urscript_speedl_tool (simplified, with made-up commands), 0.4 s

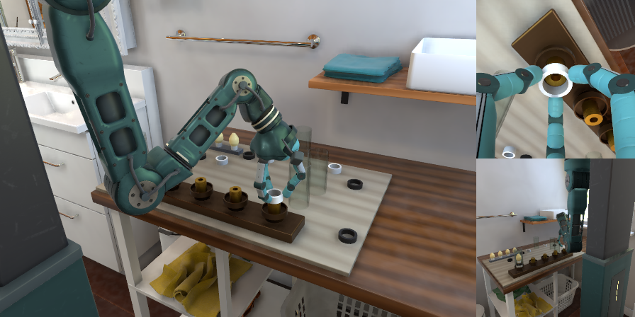R 62 420 686, 0 100 0, -99 0 13, 33, tips 0 -25 152, 21 12 152, -22 12 152. Base. Camera 528, -2 44 90, 100 4 0

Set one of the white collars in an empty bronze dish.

speedl(in_tool([0.002, 0.001, 0.014, 0.00, 0.00, 0.00]), a=5)
rq_move(224)
set_thumb([0.000, 0.000, 0.000])
set_index([0.000, 0.000, 0.000])
set_middle([0.000, 0.000, 0.000])
set_base([0.000, 0.000, 0.000])
